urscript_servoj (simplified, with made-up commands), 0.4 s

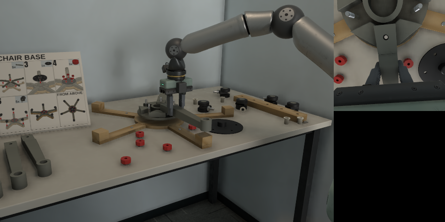R joints 17 51 37 69 -30 70 -135, 681 30 73, -1 0 -100, -42 -91 0, 35. Torso joints 380. Camera 75 974 427, 54 -79 -30, -82 -57 1
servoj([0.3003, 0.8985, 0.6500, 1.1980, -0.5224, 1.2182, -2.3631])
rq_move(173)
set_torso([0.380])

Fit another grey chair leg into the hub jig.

servoj([0.3043, 0.9129, 0.6507, 1.1993, -0.5194, 1.2083, -2.3673])
rq_move(255)
